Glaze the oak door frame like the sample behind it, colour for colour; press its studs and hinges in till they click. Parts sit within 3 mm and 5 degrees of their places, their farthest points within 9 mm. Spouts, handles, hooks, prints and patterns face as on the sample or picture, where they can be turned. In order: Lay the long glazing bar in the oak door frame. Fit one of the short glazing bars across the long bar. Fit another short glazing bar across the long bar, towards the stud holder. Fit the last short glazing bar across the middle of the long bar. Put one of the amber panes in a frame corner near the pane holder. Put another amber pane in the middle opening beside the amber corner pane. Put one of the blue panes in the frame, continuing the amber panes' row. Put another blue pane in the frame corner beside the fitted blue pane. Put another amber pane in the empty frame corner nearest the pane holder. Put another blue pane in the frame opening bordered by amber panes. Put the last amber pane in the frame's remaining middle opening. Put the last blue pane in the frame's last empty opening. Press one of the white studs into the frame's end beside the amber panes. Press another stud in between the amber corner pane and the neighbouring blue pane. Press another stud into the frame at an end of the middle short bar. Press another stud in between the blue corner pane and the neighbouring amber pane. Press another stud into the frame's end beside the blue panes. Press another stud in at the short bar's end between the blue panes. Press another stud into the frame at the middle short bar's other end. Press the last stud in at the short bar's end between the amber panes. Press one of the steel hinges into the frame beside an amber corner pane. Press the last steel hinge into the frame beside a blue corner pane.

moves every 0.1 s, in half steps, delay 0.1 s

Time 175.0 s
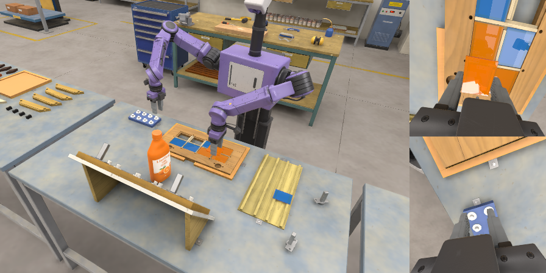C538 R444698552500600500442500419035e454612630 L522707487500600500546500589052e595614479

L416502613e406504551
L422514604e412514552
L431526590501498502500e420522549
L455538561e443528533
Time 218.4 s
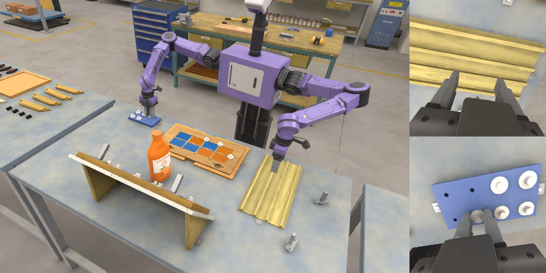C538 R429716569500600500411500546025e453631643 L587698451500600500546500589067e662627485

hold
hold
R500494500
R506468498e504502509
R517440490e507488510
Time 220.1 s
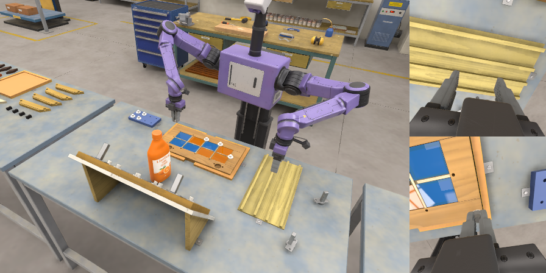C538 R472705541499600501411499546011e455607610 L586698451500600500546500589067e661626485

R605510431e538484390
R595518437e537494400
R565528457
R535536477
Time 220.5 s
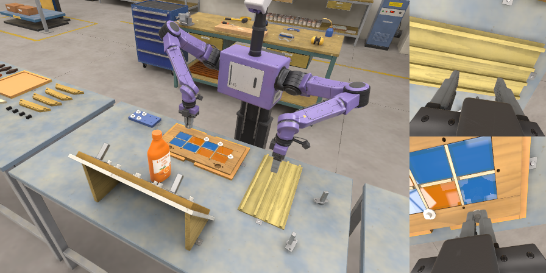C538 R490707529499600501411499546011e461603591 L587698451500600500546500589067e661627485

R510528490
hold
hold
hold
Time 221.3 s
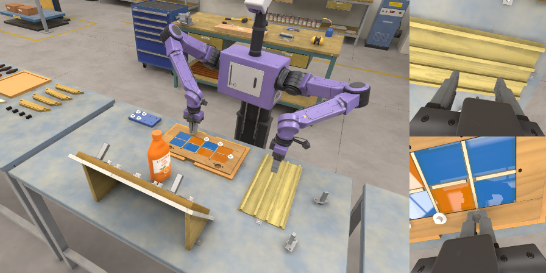C538 R494712526500600500411500546011e463605584 L587698451500600500546500589067e662627485

R500512500
R500510500
R500512500
R500522500
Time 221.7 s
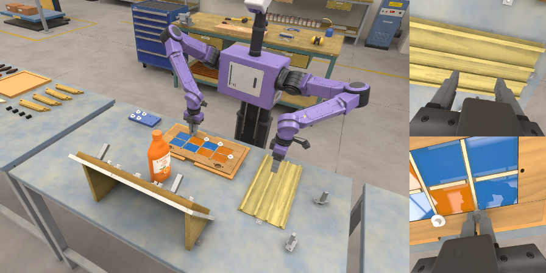C538 R494714526500600500411500546011e463606583 L587698451500600500546500589067e662627485

R500532500
R500538500
R500542500e495524482
R500544500e494524485
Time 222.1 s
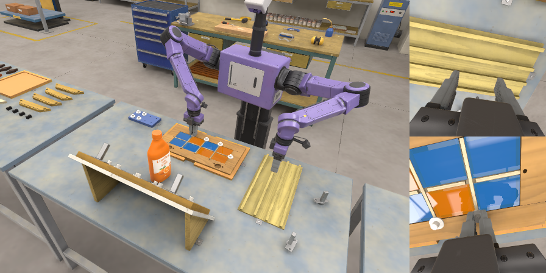C538 R494716526499600500411499546011e463606581 L587697451500600500546500589067e661626485

R498538501
R498518501
R498500501
R500494500
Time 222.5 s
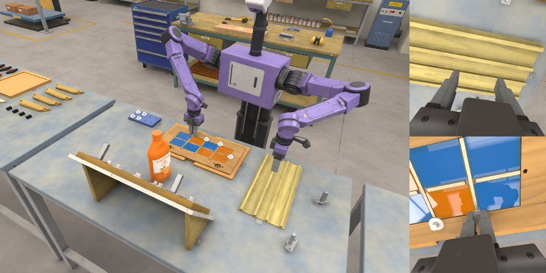C538 R494716526499600499411499546011e463607582 L587698452500600500546500589067e661627485

hold
hold
R500494500
hold
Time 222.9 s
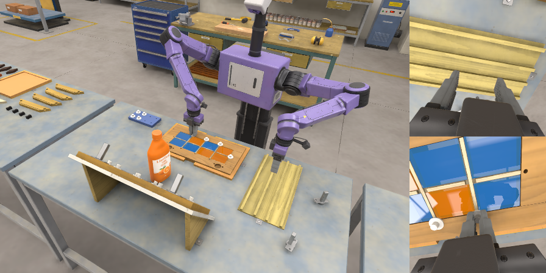C538 R494716526500600500411500546011e463607582 L586698451500600500545500589067e662627485

hold
R500496500500500500517
hold
hold
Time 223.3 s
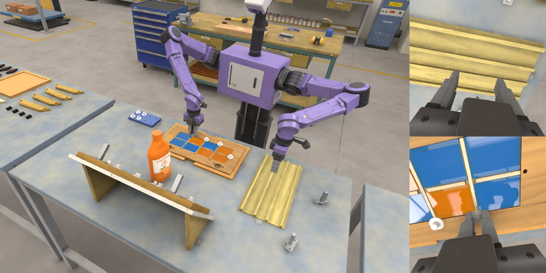C538 R494715526500600500411500546028e463606582 L586698451500600500546500589067e662627485

hold
R500494500
R500482500
R487468506500500500497
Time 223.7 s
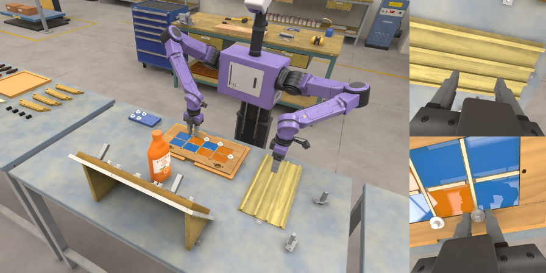C538 R494715526500600500411500546028e463606582 L586698451500600500546500589067e662627485

R466458517e481490553
R438462529
R410476542
R391490550e460518597
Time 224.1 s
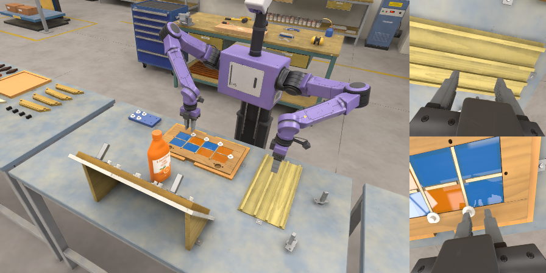C538 R488708529500600500411500546025e461604590 L587698451500600500546500589067e662627485

R383498553e462528598
R382500554500500500500e467532599
R382500554e475534593
R382500554e481536587
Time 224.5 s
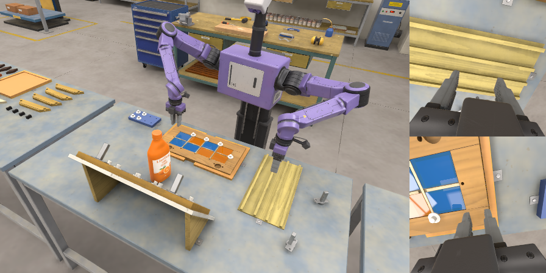C538 R468707538500600499411501546025e454608606 L586698451500600500546500589067e662627485

R382502554e486538581
R380502555e490538576
R379502554e493540566
R380500555e496536557
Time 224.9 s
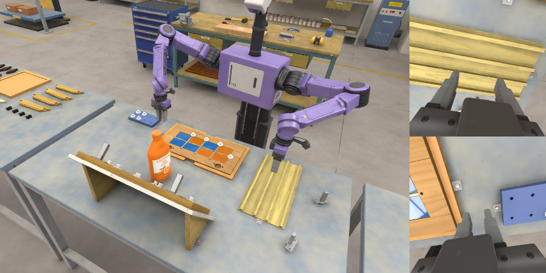C538 R448708547501600499411501545025e452615621 L587698451500600500546500589067e662627485

R379500554e497536548
R380500555e498534538
R379502554e498530528
R391508550e497526517
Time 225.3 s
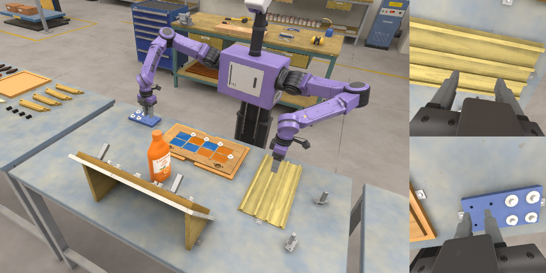C538 R428708556501600499411501545025e451621630 L587698451500600500546500589067e662627485

R414516538
R447518525
R474512511
hold
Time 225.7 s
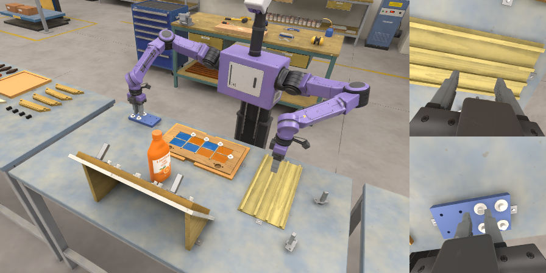C538 R415710562501600500411501545025e450625632 L586698451500600500546500589067e662627485

hold
hold
hold
R498520501
R500538500
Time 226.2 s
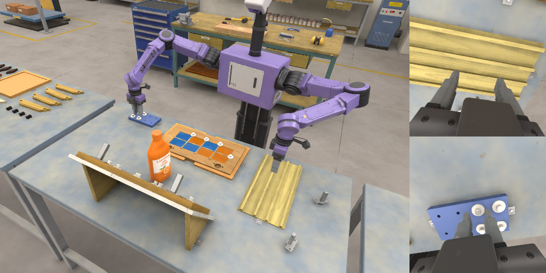C538 R414710562500600500411500546025e450625632 L587698451500600500546500589067e662627485

R500540500
R500526500
hold
hold
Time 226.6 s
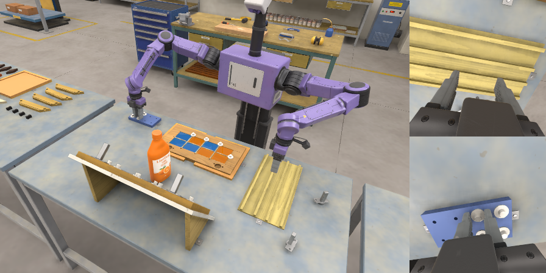C538 R414716562500600500411500546025e449626630 L586698451500600500546500589067e662627485

R500500500
R500500500500500500475
hold
hold
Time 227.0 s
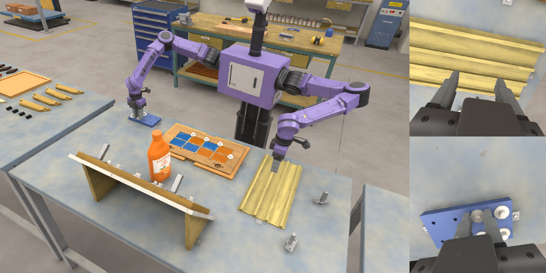C538 R414716562500600500411500546023e449626630 L587698451500600500546500589067e662627485

hold
R502494499
R507466495
R516438488e508486514
R545436466e507476503
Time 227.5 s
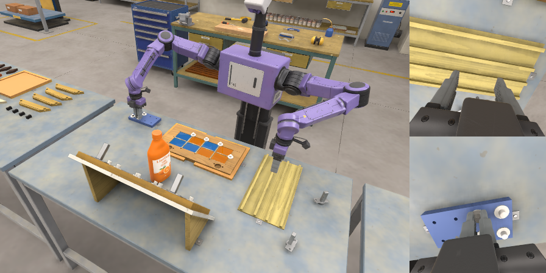C538 R414715562500600500411500545011e450626630 L586698451500600500546500589067e662627485

R576450444e505468482
R597474429e502460457
R604490422e503458442
R607498419e503460432
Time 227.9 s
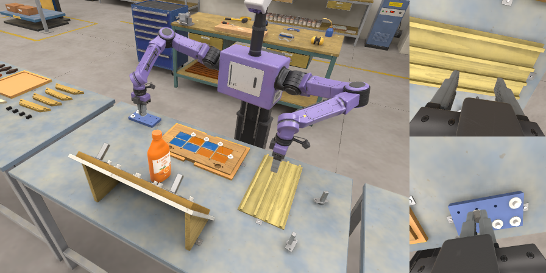C538 R424706555499600500411500546011e451621628 L587698451500600500546500589067e661626485

R608500421e506462425
R608500421e509464420
R608500421e513468415
R607500419e517470410
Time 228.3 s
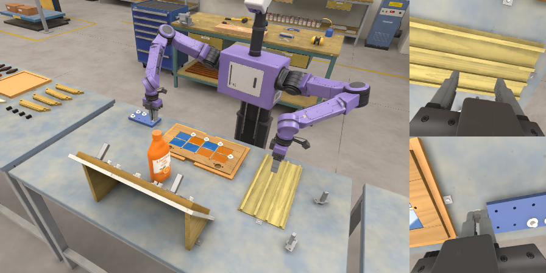C538 R442706541499600500411499546011e451614616 L586698451500600500546500589067e661627485

R607502419e522474406
R601510424e523482408
R590518434e525492414
R563528453e515504435
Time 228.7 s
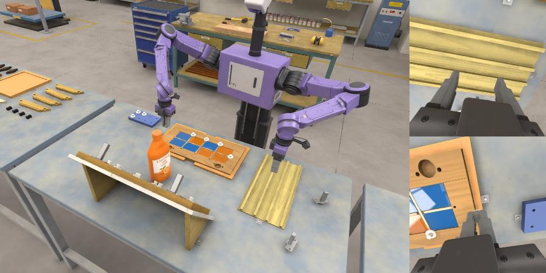C538 R460706528499600501411499545011e455609600 L587698451500600500546500589067e661626485

R535536473
R513528491
R503516498
hold
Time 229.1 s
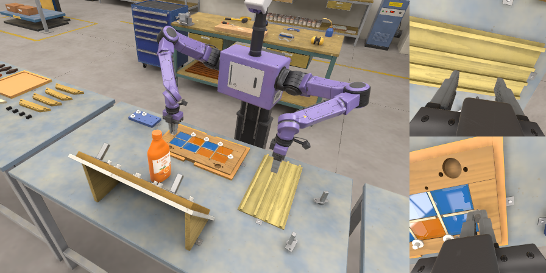C538 R469711522500600500411500546011e457610591 L587698451500600500546500589067e661627485

hold
hold
R499504498
R497508500
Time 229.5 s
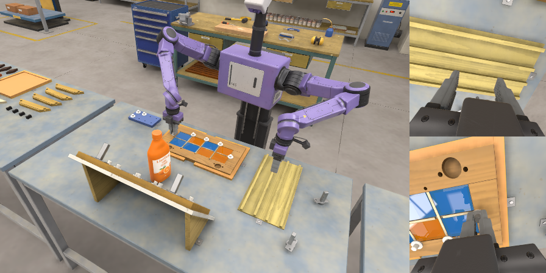C538 R469712522500600500411500546011e457610591 L587698451500600500546500589067e661627485

R497510500
R500510500
R500512500
R500514500
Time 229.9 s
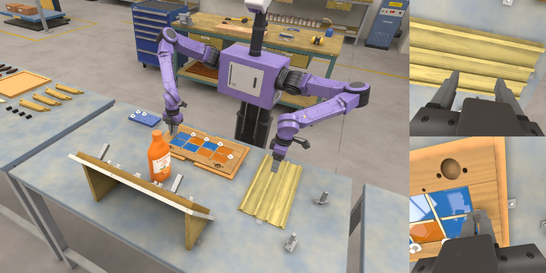C538 R468713521500600500411500546011e457611590 L586698451500600500546500589067e662627485

R500524500
R500534500
R500540500
R500546500
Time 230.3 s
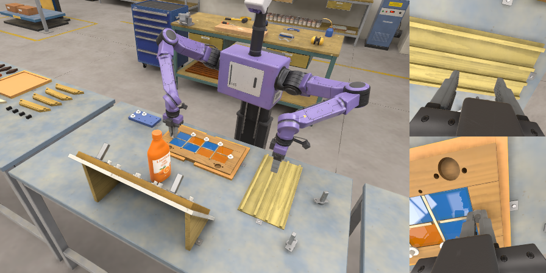C538 R469716522500600500411500546011e457612588 L587698451500600500546500589067e661626485

R498548501e494526487
R498544501
R498520501
R498500501
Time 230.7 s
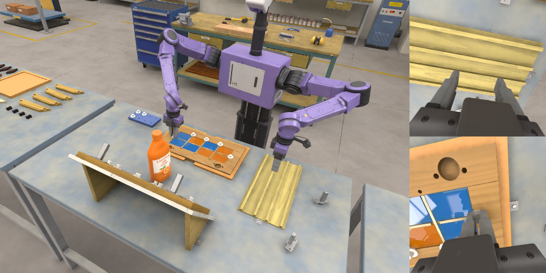C538 R468716521499600499411499546011e457612588 L587697452500600500546500589067e661626485

R498494501
hold
R500494500
hold
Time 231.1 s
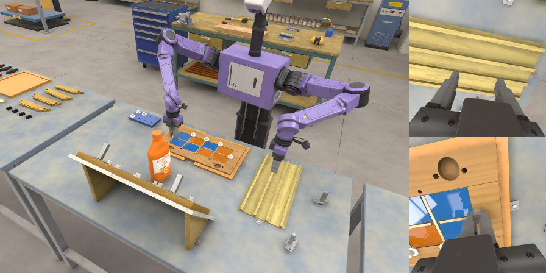C538 R468716521500600500411500545011e457612589 L586698451500600500546500589067e662627485

hold
hold
R500496500500500500517
hold
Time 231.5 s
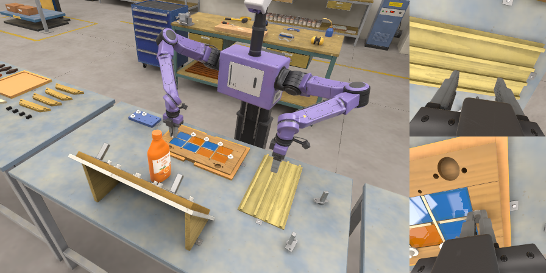C538 R468716521500600500411500546014e457611589 L586698451500600500546500589067e662627485

hold
hold
R500494500
R500480500
R491466511500500500497
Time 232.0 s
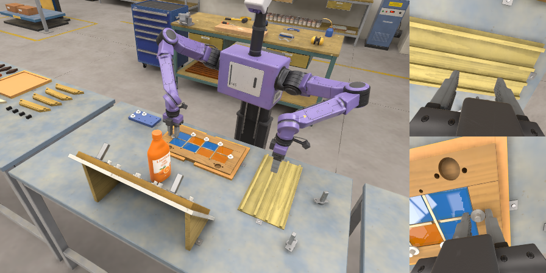C538 R468715521500600500411500546028e457611589 L586698451500600500546500589067e661626485

R473458531500500500497e489488554
R447462557e481496580
R426476579e474508602
R410490595e475518611
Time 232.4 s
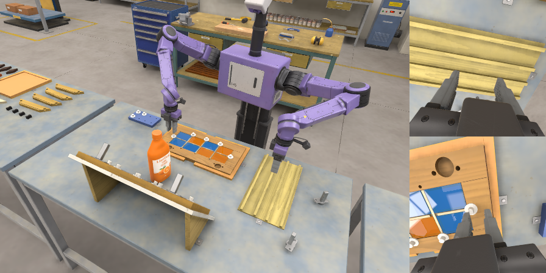C538 R465709525500600499411500546025e456609597 L587698451500600500546500589067e661627485

R405498601e480526617
R405502604e485534618
R405502604e492542616
R405502604e498550612
